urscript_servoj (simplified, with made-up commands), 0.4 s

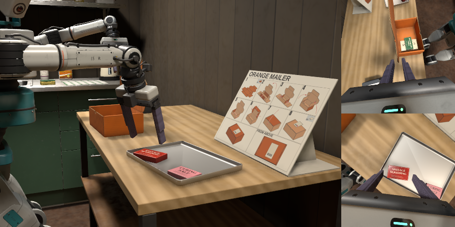R joints 88 102 -88 108 96 -73 -17, 378 -509 899, 29 12 -95, 37 -93 -1, 104. L joints 104 28 -88 55 122 -94 -64, 574 133 1064, -6 -47 -88, -99 11 1, 27. Torso joints 319. Base. Camera -113 -1413 1169, 53 83 -19, 84 -54 0
right: servoj([1.5392, 1.7866, -1.5400, 1.8820, 1.6740, -1.2667, -0.2927])
right: rq_move(47)
left: servoj([1.8206, 0.4904, -1.5302, 0.9524, 2.1230, -1.6394, -1.1244])
left: rq_move(202)
set_torso([0.319])
set_base([0.000, 0.000, 0.0000])

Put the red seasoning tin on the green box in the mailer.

right: servoj([1.5491, 1.7858, -1.5504, 1.8706, 1.6679, -1.2680, -0.3157])
set_base([0.000, 0.000, -0.0003])
